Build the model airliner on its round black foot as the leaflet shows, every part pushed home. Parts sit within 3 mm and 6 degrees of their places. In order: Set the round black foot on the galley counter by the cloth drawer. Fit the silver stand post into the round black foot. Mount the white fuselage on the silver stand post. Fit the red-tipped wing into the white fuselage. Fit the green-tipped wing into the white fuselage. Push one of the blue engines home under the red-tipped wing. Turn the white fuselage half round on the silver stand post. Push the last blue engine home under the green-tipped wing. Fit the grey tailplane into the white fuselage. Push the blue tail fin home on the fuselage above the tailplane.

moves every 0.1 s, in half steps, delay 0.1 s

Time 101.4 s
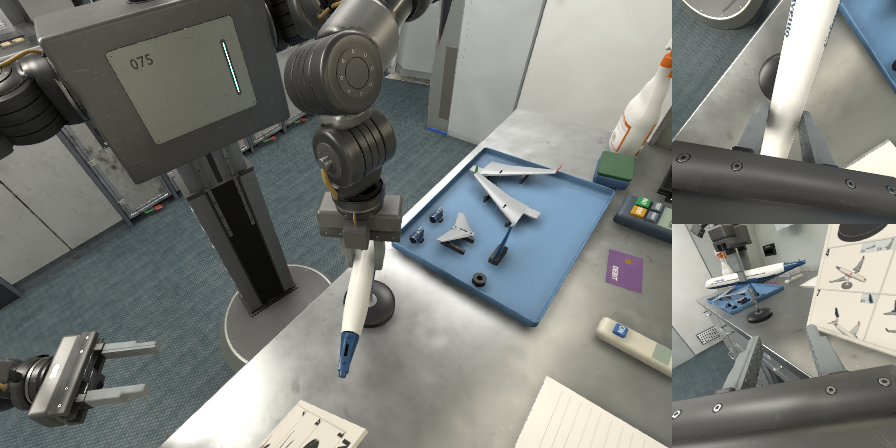C546 R422613300599510513513500401050e308561307 L499609335500600499598499479034e527518386

L503504508
L502504505
L501506503
L499508502
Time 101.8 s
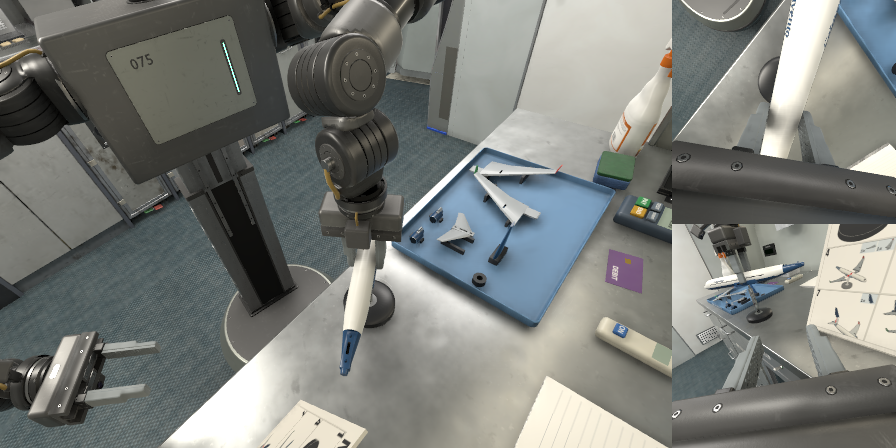C546 R422613300599510513513500401050e308561307 L499610336500600500598500479034e528519386

L500510500
L500510500
L500512500
L500510500499500502500
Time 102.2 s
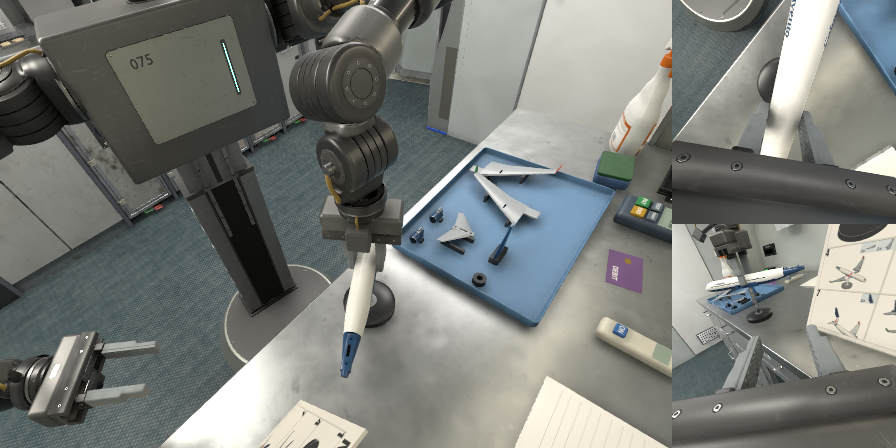C546 R421613300599510512513500401050e308561307 L499612336500600500598500479034e528520386

L500506500
hold
hold
L500506500
L500512500
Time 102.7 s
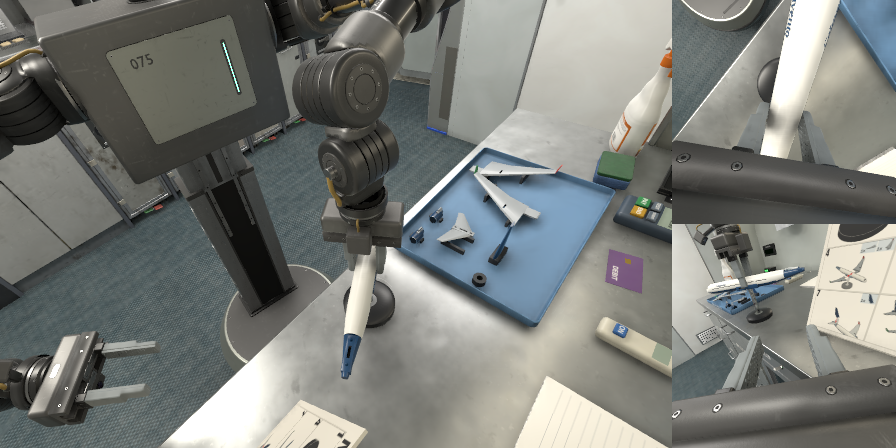C546 R422613300599510512513500401050e308561307 L499613336499600500598501479034e528521385

L500520500
L500526500
L500530500
L500532500
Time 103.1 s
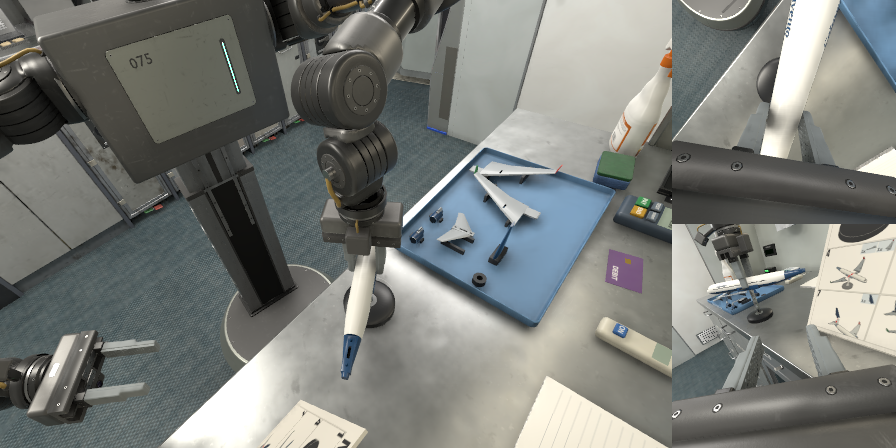C546 R421613300599510512513500401050e308561307 L499613336500600500598500479034e528522385

L500528500
L500524500
L500518500
L500510500
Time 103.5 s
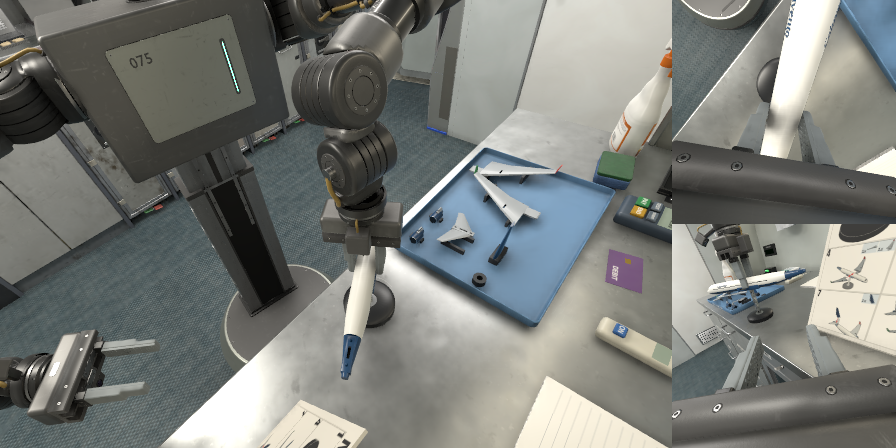C546 R421613300599510513513500401050e308561307 L499614336500600499598500479034e529522385

L500504500
L500498500
L500496500
hold
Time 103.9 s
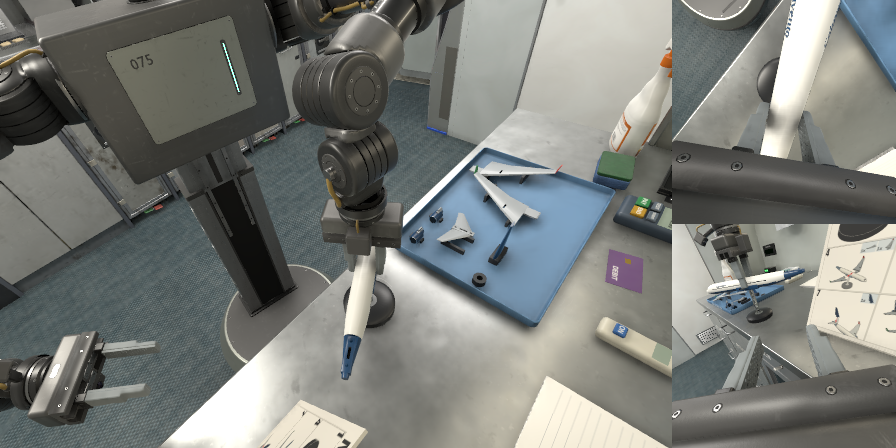C546 R421613300599510512513500401050e308561307 L499614336500600499598500479034e529522386

L500496500502500501500
hold
hold
L499498502500500500516
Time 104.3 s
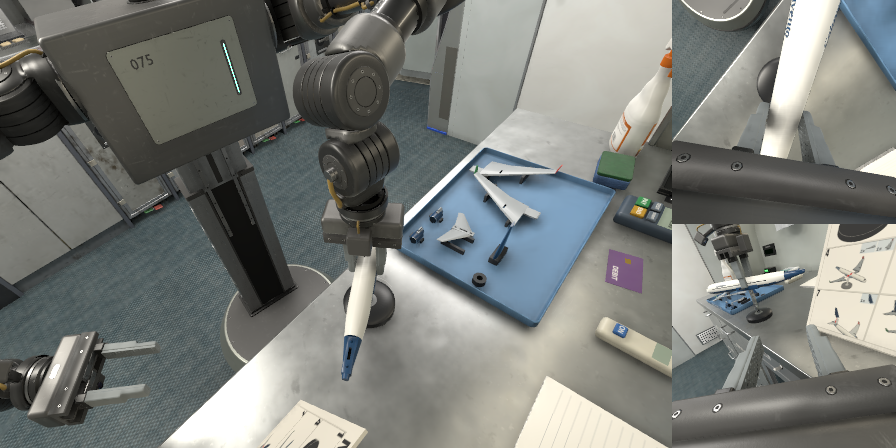C546 R422613300599510512513500401050e308561307 L499613336499600500598501479034e529522385

hold
hold
hold
L500494500
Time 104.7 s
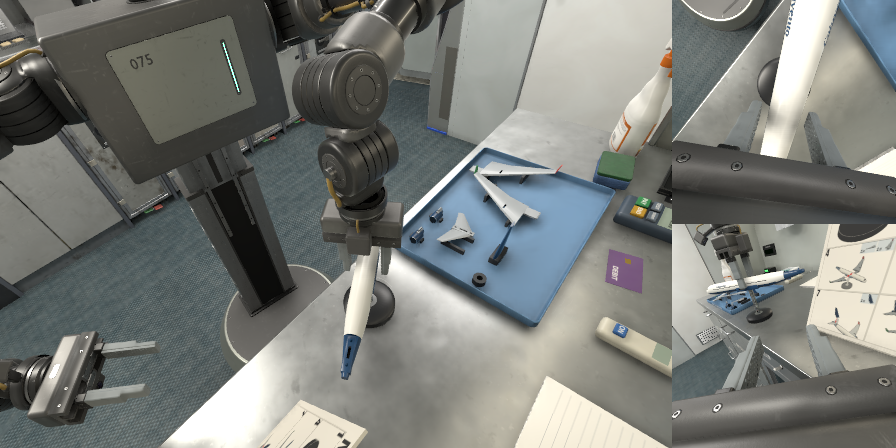C546 R421613300599510512513500401050e308561307 L499613336499600500598501479050e529522385

L500480500
L506462506500496500500
L517446516500492500500e509460525
L543452539500482500512e532462546
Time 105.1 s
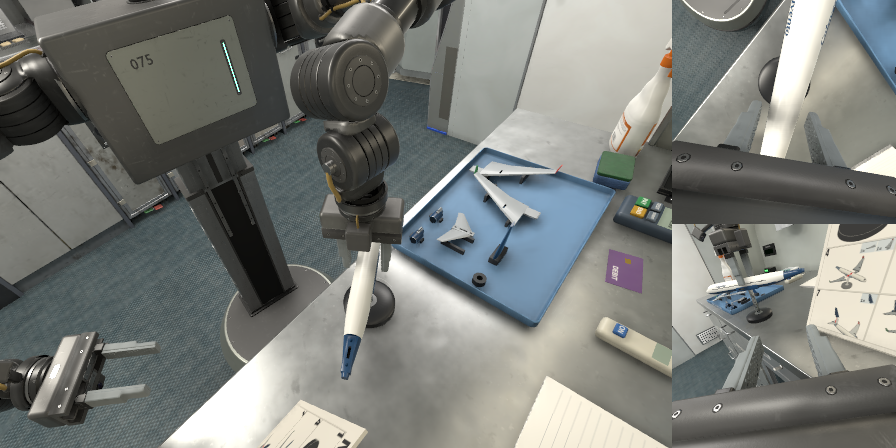C546 R422613300599510513513500401050e308561307 L499610336499600500598501480050e529520386

L575472564500468500500
L599492586502456501500
L610500592500452500500e577488599
L611502595500452500500e566484603
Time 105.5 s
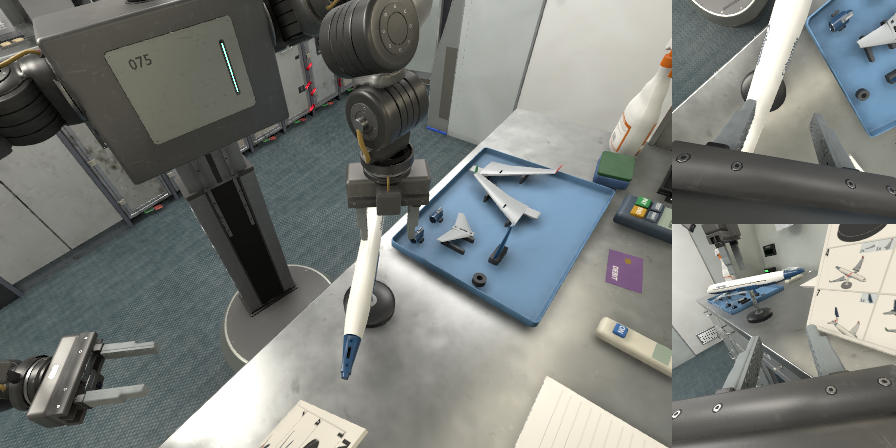C546 R421613300599510513513500401050e308561307 L511603346499600500600501498062e539515399

L608500595501452498500e561488607
L604498594503452499500e560506609
L606498595503452499500e554514608
L609506594500452500500e548518611
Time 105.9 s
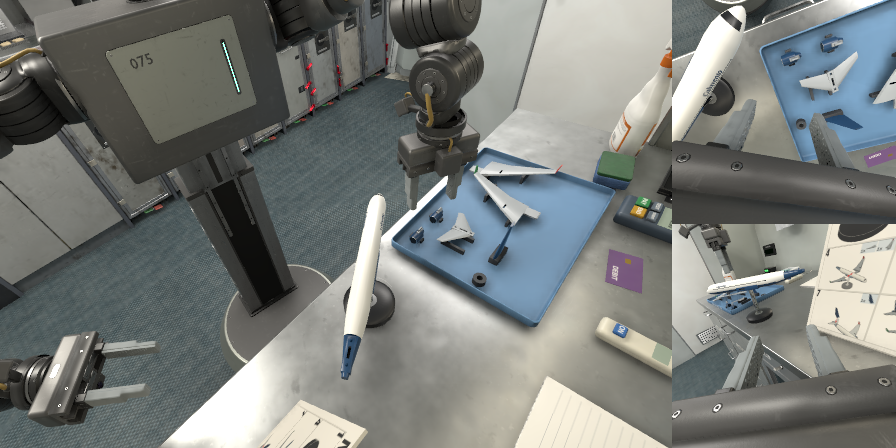C546 R421613300599510513513500401050e308561307 L532603364500600500595500530062e551514419

L607514593500452500500e541520607
L605524592500452500500e534528602
L602536590501452498500e528536592
L602546590501454498500e523542585
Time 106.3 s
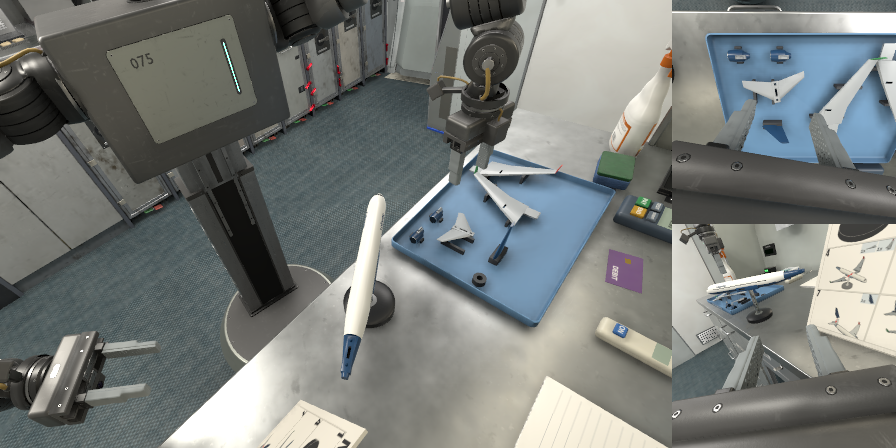C546 R422613300599510513513500401050e308561307 L552605382499600500581501558062e560518440

L602552585501454498500
L602552585500454500500
L601554587501454498500
L594548583501458498500
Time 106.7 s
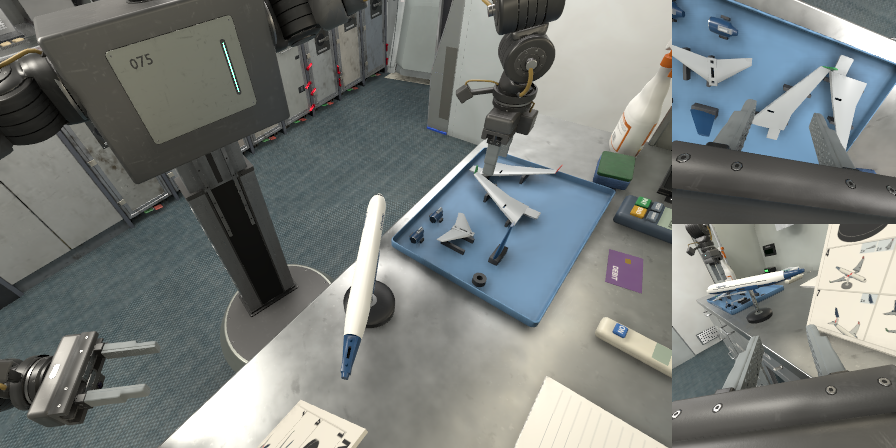C546 R421613300599510512513500401050e308561307 L572615398499600500560500580062e564526456

L585544574501462498500
L567534558499470497500
L547524540499478497500
L525514522501488498500
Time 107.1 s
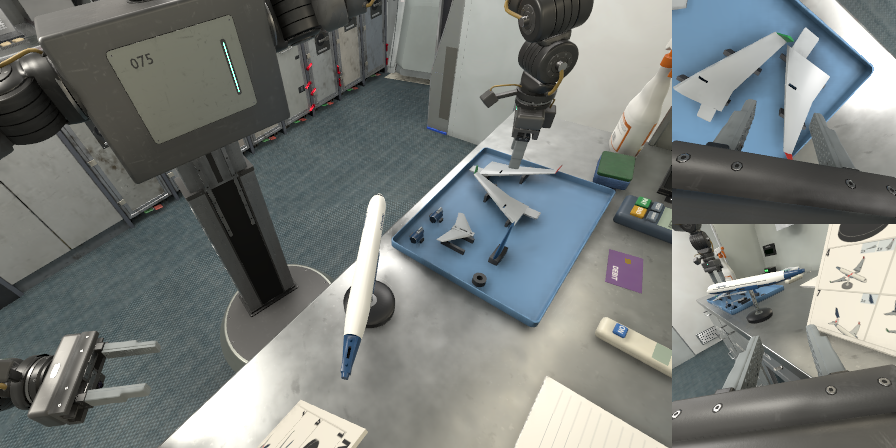C546 R422613300599510512513500401050e308561307 L588624413500600500537500593062e565534465

L511506508
hold
hold
hold
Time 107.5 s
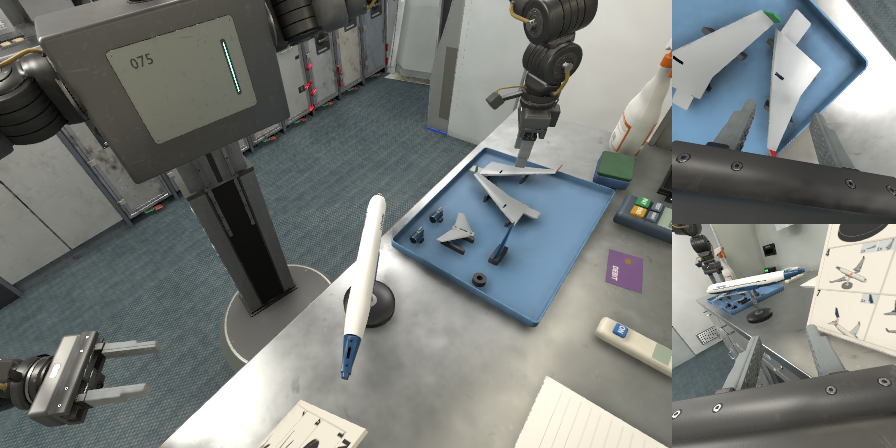C546 R422613300599510512513500401050e308561307 L592626416500600500532499595062e565535466

hold
hold
L500510500
L498524499
L500540500498500499500
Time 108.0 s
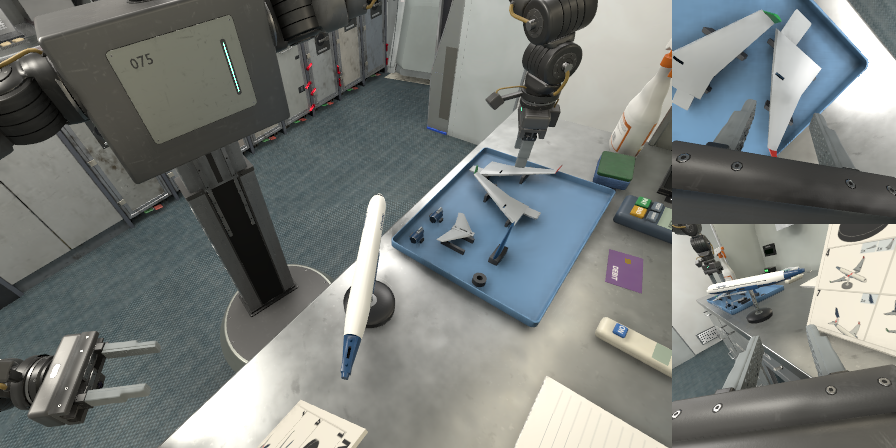C546 R422613300599510513513500401050e308561307 L592626416501600500532499595062e565535466

L500548500
L500544500e504532497
L500534500e503526495
L500520500
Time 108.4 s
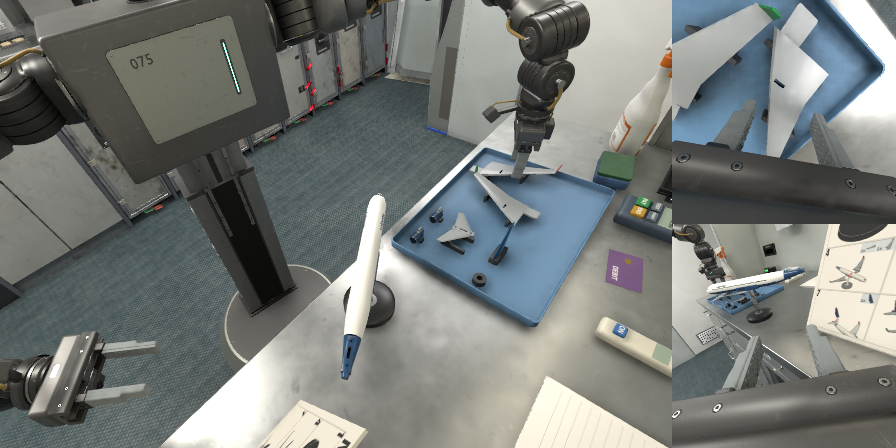C546 R422613300599510513513500401050e308561307 L592633416501600500532500595062e566540465

hold
hold
hold
L499498502500500500460
L500500500500500500460
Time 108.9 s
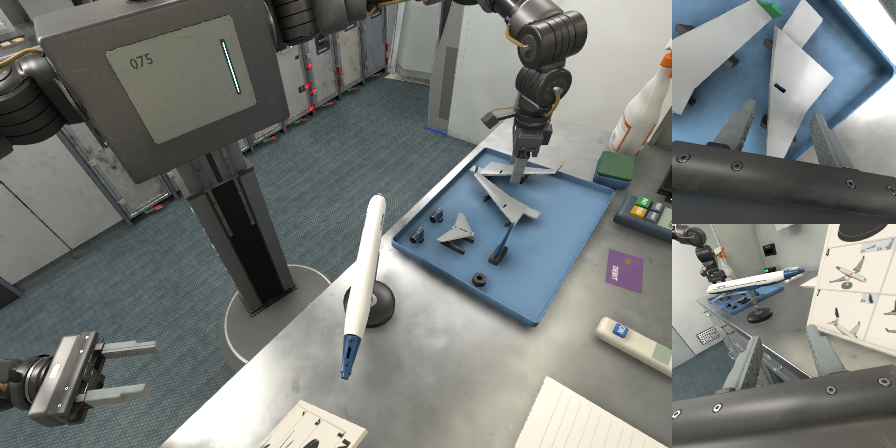C546 R421613300599510513513500401050e308561307 L592636416501600500532500595062e566542465

L500500500500500500460
L500500500500500500460
L500500500500500500490
L500500500500500500490
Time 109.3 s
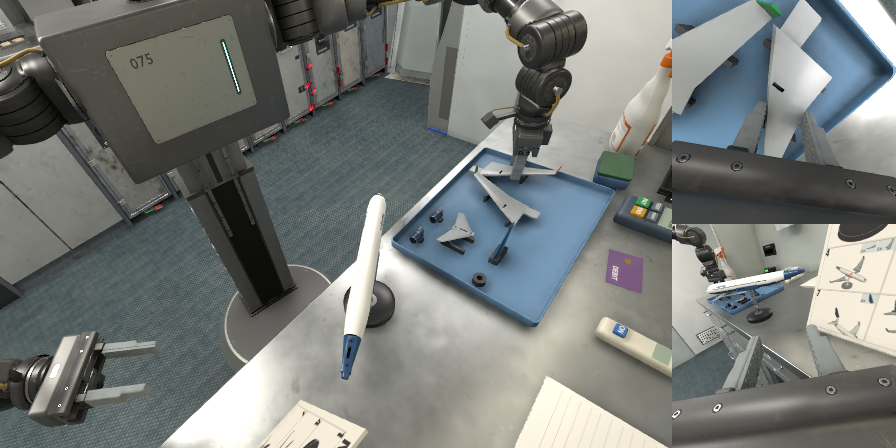C546 R422613300599510512513500401050e308561307 L592636416501600500532500595040e566542465

L500500500500500500490
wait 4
L500488500
L500472500
L500452500
L495438497500504500500
L471434482502518501500
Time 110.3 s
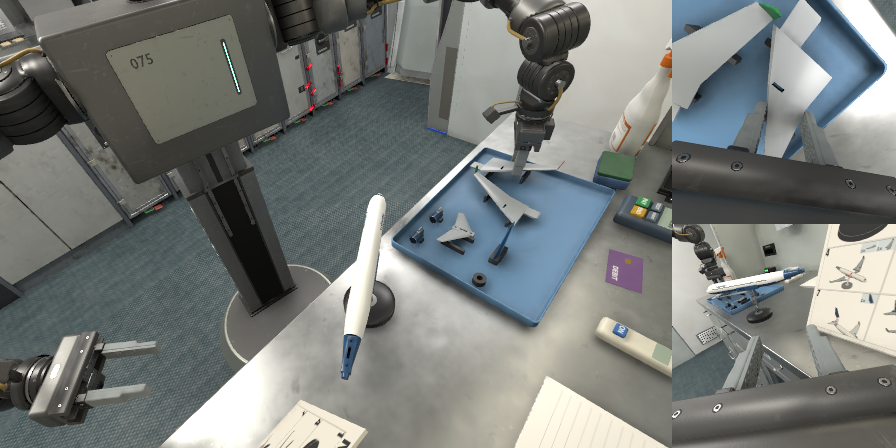C546 R422613300599510512513500401050e308561307 L592632416501600500532500595039e566540466

L444438464502534501500e497466489
L415444446502548501500e497464476
L400446436500558500500e496462469
L390446430499564502500e493450453
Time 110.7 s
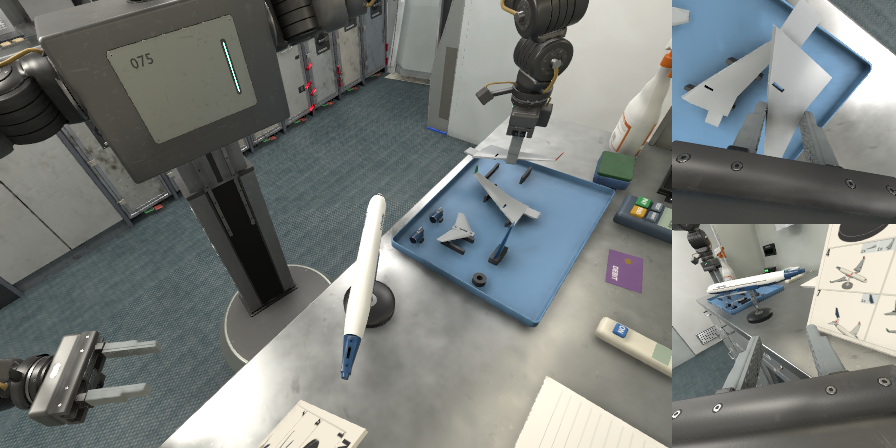C546 R422613300599510513513500401050e308561307 L585621412501600500545500589039e565534465

L390448430501566503500e490440443
L390448430501566503500e486442432
L390450430502566501500e483446425
L390450430501566503500e479450423
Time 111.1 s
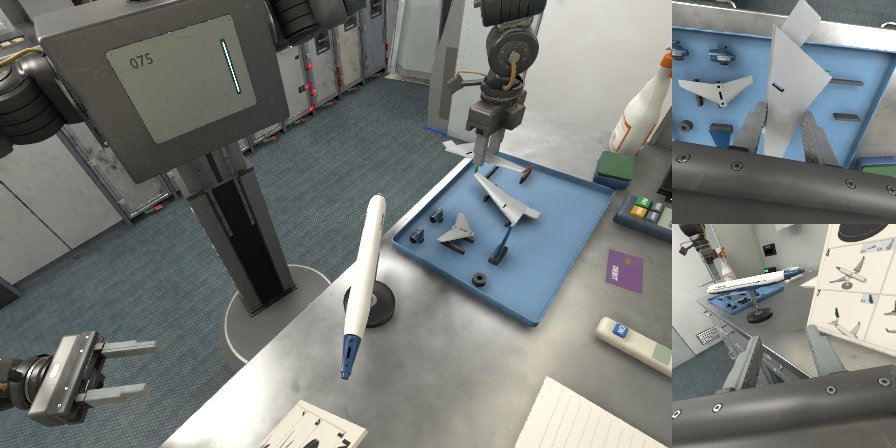C546 R422613300599510512513500401050e308561307 L562610397501600500581499559039e563524455

L390450430501566503500e473450418
L388456430501566503500e469454413
L386464429499566502500e462456405
L384478428499566502500
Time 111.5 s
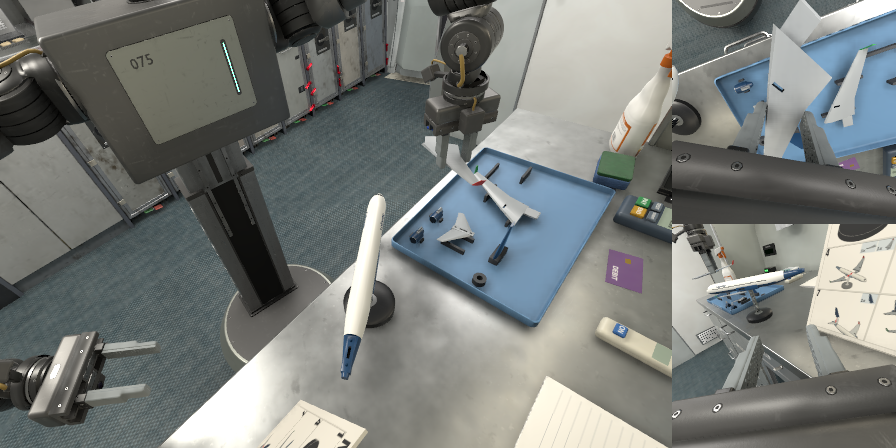C546 R422613300599510513513500401050e308561307 L544602386500600500597500524039e558514440

L383488427499568502500
L383496427500570500500
L384498425500568500500e435482391
L384500425499568502500e427484394
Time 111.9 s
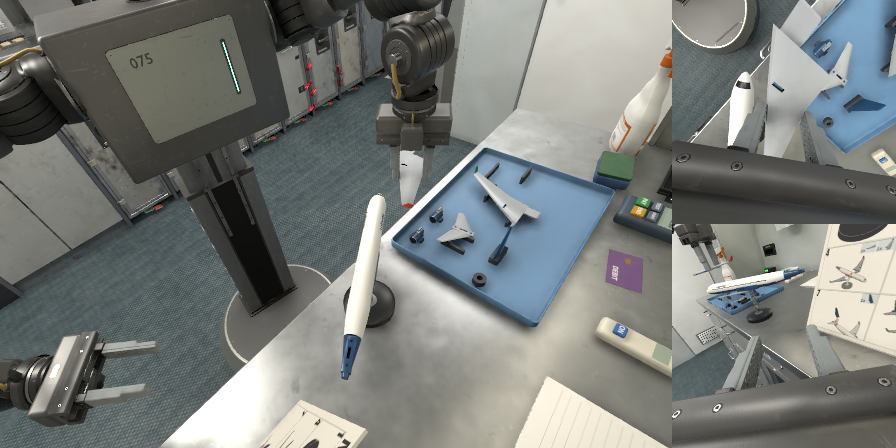C546 R422613300599510512513500401050e308561307 L519598370500600500596500474039e549509419

L383502427499568502500e421488397
L384508428499568502500e416496402
L384518428499568502500
L386528429499568502500
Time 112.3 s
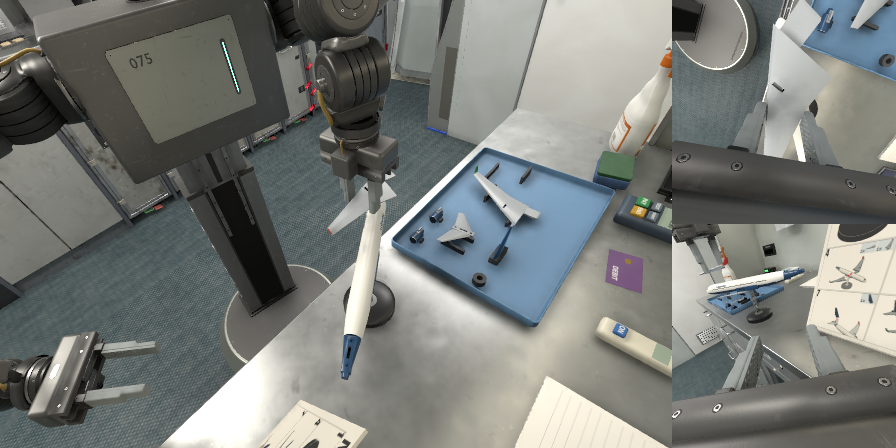C546 R421613300599510512513500401050e308561307 L497598356500600500575500434039e535506399

L388534430500566500500
L397540434498564499500
L412542440497558501500
L450542458497538501500
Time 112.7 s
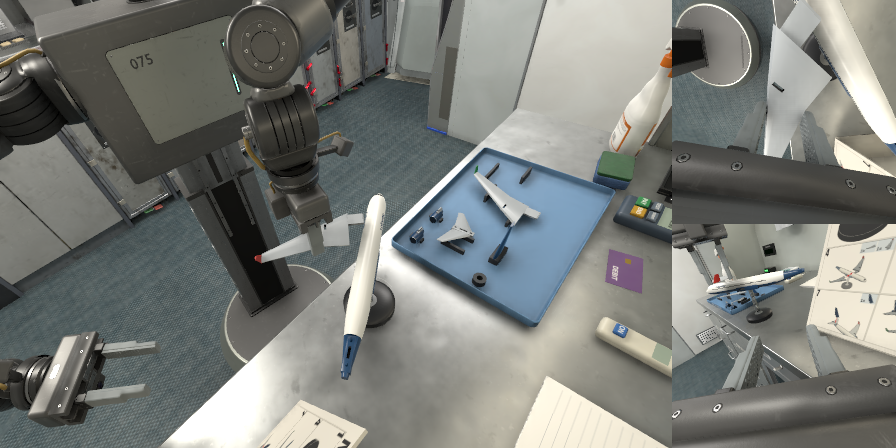C546 R422613300599510512513500401050e308561307 L475604342500600501540501408039e516510382

L490538477
L515532492
L522526498500500500500
L514516499
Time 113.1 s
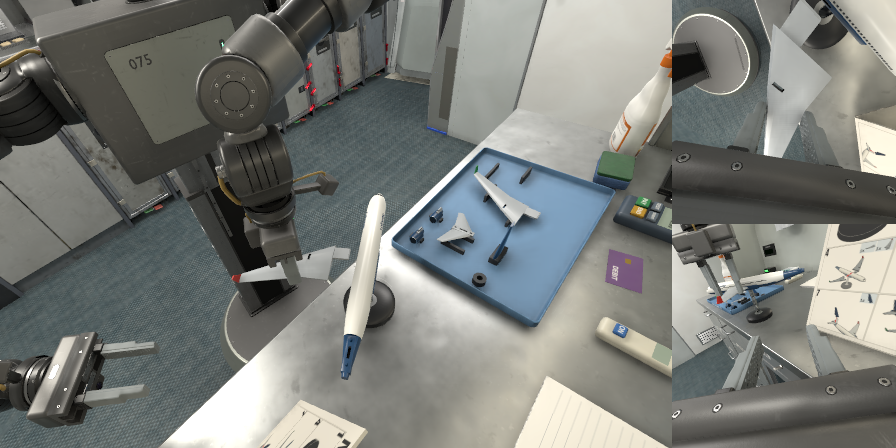C546 R421613300599510512513500401050e308561307 L469612336500600500523500403039e510516376

L504506500500500500500
hold
hold
hold
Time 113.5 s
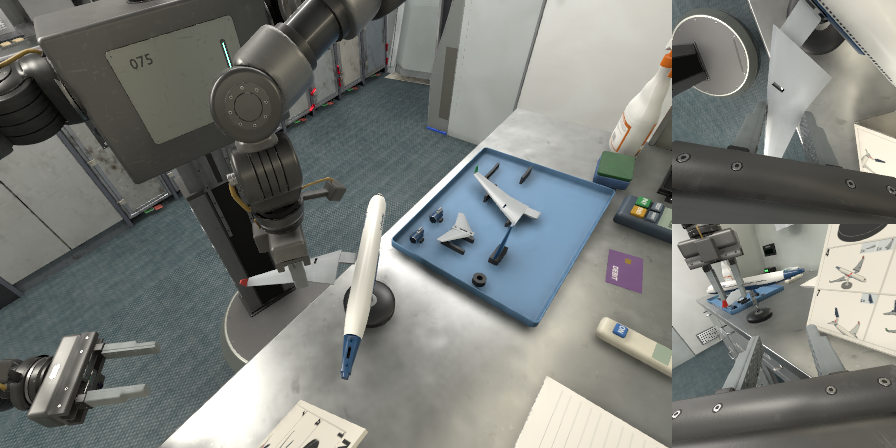C546 R421613300599510512513500401050e308561307 L471614336500600500523500403039e511517376

L501500498
L500500496499500502500
hold
L501500498
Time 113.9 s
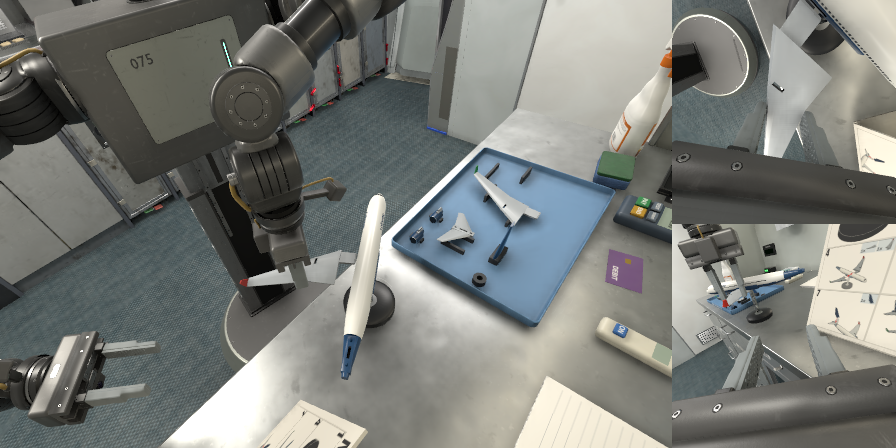C546 R422613300599510512513500401050e308561307 L471614336499600500523500403039e511517376

L504500500
L509500500
L512498499
L510498498
